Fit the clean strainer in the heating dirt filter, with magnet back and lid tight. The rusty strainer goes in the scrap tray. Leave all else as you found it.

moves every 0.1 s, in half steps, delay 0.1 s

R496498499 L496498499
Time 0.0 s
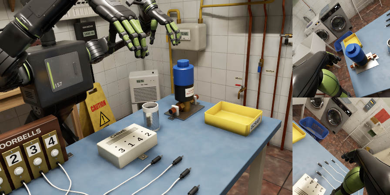C522 R485524400500600500580500440096t515488623i521606624m504606625r487607622l472604602e404520399 L513537499500600500419500559096t515512623i521394624m504394625r487393622l472396602e493526579

B505500500
B516500500
B530500500
B540500500
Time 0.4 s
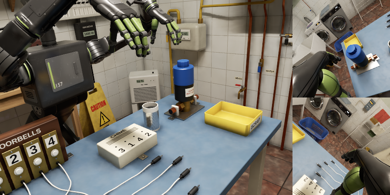C522 R487523398501600499580499440096t515488623i521606624m504606625r487607622l472604602e406520397 L515536498501600499419501559096t515512623i521394624m504394625r487393622l472396602e496526578

B544500500
B541500500
B531500500
B517500500
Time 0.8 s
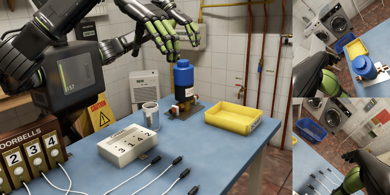C522 R504525386500600500580501440096t515488623i521606624m504606625r487607622l472604602e421520387 L533538485500600500419500559096t515512623i521394624m504394625r487393622l472396602e510526567

hold
hold
L496496501
hold
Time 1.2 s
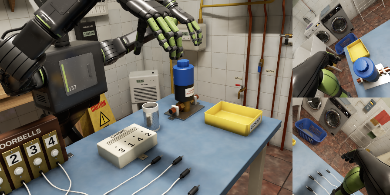C522 R503523386501600500580499440096t515488623i521606624m504606625r487607622l472604602e424520384 L532536486501600499419501559096t515512623i521394624m504394625r487393622l472396602e513526565

hold
hold
hold
hold
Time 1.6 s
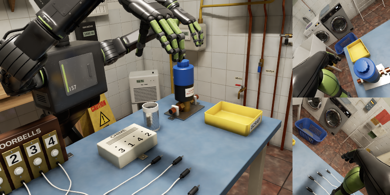C522 R505524385500600500580500440096t515488623i521606624m504606625r487607622l472604602e424520384 L534537484500600500419500559096t515512623i521394624m504394625r487393622l472396602e513526565

hold
R496498498 L496498498500502500500t500499500i500501500m500501500r500501500l500501500
R490500487 L497498490500516500500t500496501i500502501r500504500l500502501
R481500475 L494496483500534500500t500484504i500509503m500507501r500503500
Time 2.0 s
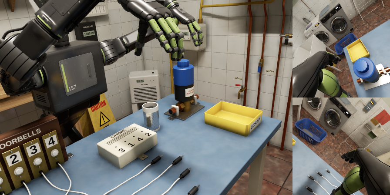C522 R504524385500600500580500440096t515488623i521606624m504606625r487607622l472604602e424520384 L533537485500600500419500559096t515512623i521395624m504394625r487393622l472396602e514527565

R469498460 L489496476500556500500t500499501i500502501m500503500l500502502
R458498448 L487496472500574500500l500501501
R455498442 L488498470500584500500i500497499
R457498444 L490498470500588500500e513510475
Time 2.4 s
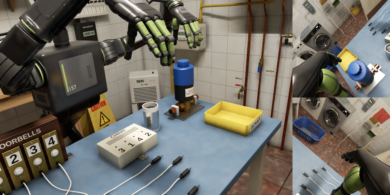C522 R497524376500600500580500440096t515488623i521606624m504606625r487607622l472604602e418521380 L532536479500600500455500589094t515508624i521398626m504398625r488396622l472399604e515529563

R467498456 L490502470498588500500
R477498471 L489504472498588500500
R488498486 L493512479500576500500l500499500
L494516485500560500500
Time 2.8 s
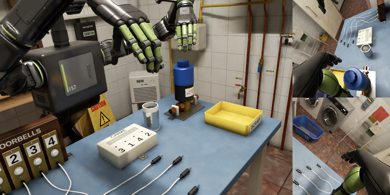C522 R491524367500600500580500440096t515488623i521606624m504606625r487607622l472604602e412523376 L530538473500600500519500598095t515509624i521400626m504397625r488396622l472398604e519531555

L495518493498538500500
L498518500498516498500
L498512504500504498500
L498502502
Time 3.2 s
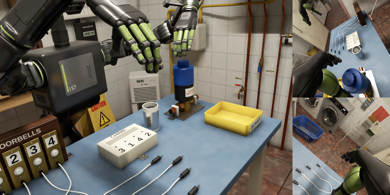C522 R491524367500600500580500440096t515488623i521606624m504606625r487607622l472604602e412523375 L530541471500600500541500591095t515509624i521400626m504397625r488396622l472399604e521534549

L498498500
hold
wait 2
R496498501 L496496501
R494496501
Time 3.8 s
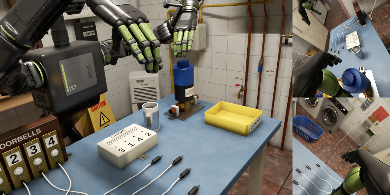C522 R491524367500600500580500440096t515488623i521606624m504606625r487607622l472604602e412523376 L530542471500600500541500591095t515509624i521400626m504397625r488396622l472399604e521534549

hold
hold
hold
L500514500500504500500
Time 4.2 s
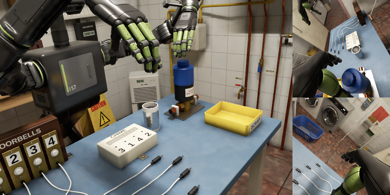C522 R491524367500600500580500440096t515488623i521606624m504606625r487607622l472604602e411523375 L530542471500600500541500591095t515509624i521400626m504397625r488396622l472400604e521534550

L500534500500510500500e501512504
L500554500500514500500e501520510
L498566500500516500500
L498558500500514500500
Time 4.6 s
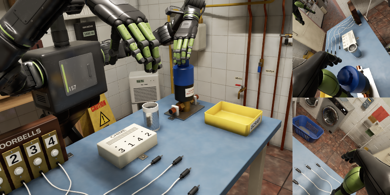C522 R491524367500600500580500440096t515488623i521606624m504606625r487607622l472604602e411523375 L530549471500600500547500588095t515509624i521400626m504397625r488396622l472399604e521537551

L498538500500512500500
L498516500
L498504500
hold
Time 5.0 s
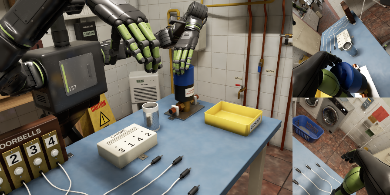C522 R491524367500600500580500440096t515488623i521606624m504606625r487607622l472604602e412523375 L530558471500600500554500584095t515509624i521400626m504397625r488396622l472400604e521541551

hold
Lt500493500i500501499m500506500r500506500l500505503
Lt500487500i500508499m500512500r500512500l500511505
Lt500488500i500505499m500512500r500512500
Lt500488500i500493498m500512500r500512500l500509502
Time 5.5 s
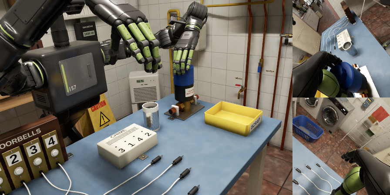C522 R491524367500600500580500440096t515488623i521606624m504606625r487607622l472604602e411523375 L530559471500600500554500584083t515502625i521403627m504404625r488403622l472405607e521541551

Lt500495500i500497500m500501500r500502500l500503501
Lt500483500i500508501m500504500l500497499
Lt501472498i500517501m500508499
Lt501469497i500515501m500510499
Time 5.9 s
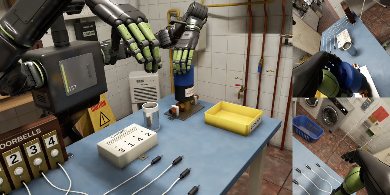C522 R491524367500600500580500440096t515488623i521606624m504606625r487607622l472604602e412523375 L530559471500600500554500584073t515495624i521406626m504406625r488410622l472410609e521541551

L496496499500496500500t501469496i499514501m500513499r500501500
L496496499500472500500t501469496r500502500l500501500
L496496498500442500500i499514500
L497496496500416500500t504469496
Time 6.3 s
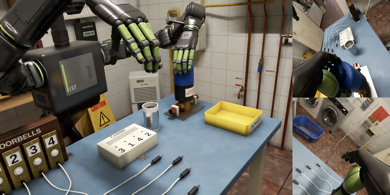C522 R491524367500600500580500440096t515488623i521606624m504606625r487607622l472604602e412523375 L530559472500600501542499591072t513494624i522407626m504406625r488411622l472410609e521541553

L499496496500400498500
L501496496500394498500t506469496e483480536
L501496496500392500500
L501496496500392500500t501469496
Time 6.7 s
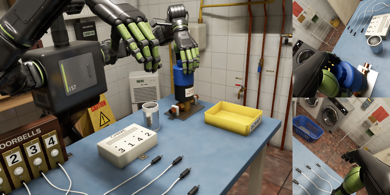C522 R491524367500600500580500440096t515488623i521606624m504606625r487607622l472604602e412523376 L530558471500600501471499596072t517494625i521407626m504407625r487411622l472410608e517539562

L501496496500394500500
L502496498500392500500t498469496e511458445
L504496499500390498500
L504496499502388498500e507442414
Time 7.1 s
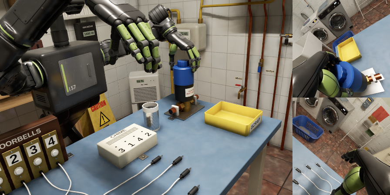C522 R491524367500600500580500440096t515488623i521606624m504606625r487607622l472604602e412523376 L530558470499600500411500546072t518494625i521407626m504407625r488411622l472410608e518532556

L504498501502388500500e491420412
L504498502502388498500e475402414
L505496505502386498500e460400414
L505496507502386500500e451408413
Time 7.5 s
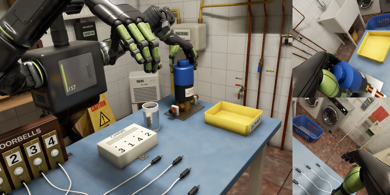C522 R491524367500600500580500440096t515488623i521606624m504606625r487607622l472604602e412523375 L530558470500600499403500476072t515494625i521408626m503407625r487411622l472410608e517516539

L503498508502386500500e443420412
L501496508504388501500e446440415
L501496508502388500500e460468420
L499496508502400500500e481494441
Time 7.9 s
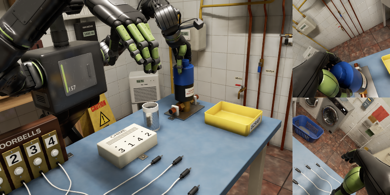C522 R491524366500600500580500440096t515488623i521606624m504606625r487607622l472604602e412523375 L531558470500600499453500412072t515494625i521408626m503407625r487411622l472410608e506499521

L499496508502418500500e493506459
L497496508502448502500e495506475
hold
hold
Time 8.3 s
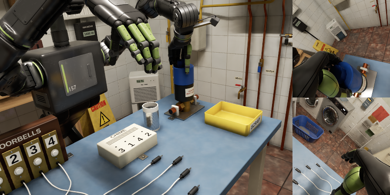C522 R491524367500600500580500440096t515488623i521606624m504606625r487607622l472604602e411523375 L532558470501600499512499401072t515495625i521408626m503407625r487411622l472410608e503498512

hold
Lt501471497i499512501m501511499
Lt500487500i500505501m501505500
Lt500501500i500499500m500499500
Lt500502500i500497500m500497500r500497500l500498500
Lt500503500i500495500m500495500r500495500l500497499
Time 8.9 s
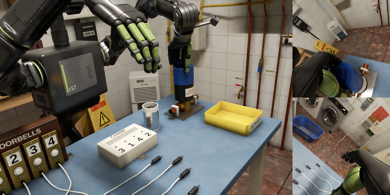C522 R491524367500600500580500440096t515488623i521606624m504606625r487607622l472604602e411523375 L531558471501600500513500401076t515498624i521407626m504407625r487411622l472410608e503498512

Lt500510500i500489499m500488500r500487500l500488495
Lt500513498i500491498m500491500l500489495
L498498500500500500500i500495499r500492500l500491496
Lt500504499r500495500
